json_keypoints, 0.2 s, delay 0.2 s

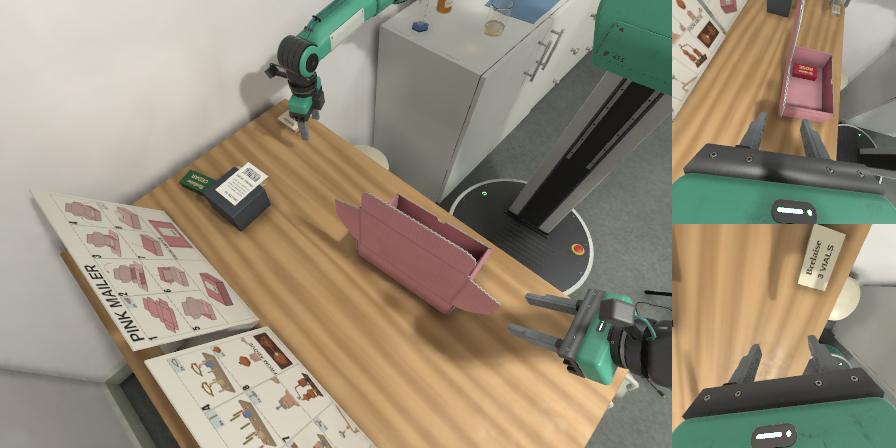R 515 -601 91, -2 -1 -100, -91 -41 2, 69. L 667 53 215, 3 -71 -71, -100 -7 2, 50. Base. Camera 952 -47 770, -33 -37 -87, -68 73 -6
{"right": {"points": [516.6, -600.5, 211.1, 555.2, -583.1, 90.3, 474.0, -619.7, 91.9]}, "left": {"points": [663.5, 138.2, 299.7, 632.2, 50.9, 215.9, 702.5, 55.7, 214.2]}, "base": [0.0, 0.0, 0.000]}

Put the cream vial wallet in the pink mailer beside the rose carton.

{"right": {"points": [491.1, -709.9, 204.1, 533.3, -707.5, 83.3, 444.4, -712.8, 84.9]}, "left": {"points": [663.5, 138.4, 299.8, 632.2, 51.0, 215.9, 702.5, 55.8, 214.3]}, "base": [0.0, -0.1, 0.000]}
